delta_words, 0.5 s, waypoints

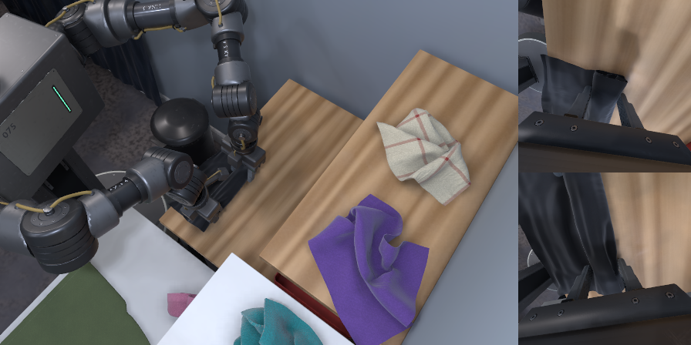R -166 1027 426, 7 99 10, 79 0 -61, 47. L -73 1028 547, -8 99 -9, 80 0 -61, 47. Base. Camera 1842, -2 88 47, 100 3 0

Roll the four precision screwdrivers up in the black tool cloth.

R left 1 down 1 tipaway 0 close 1 L up 1 away 1 tipnear 1 open 3 B500500500
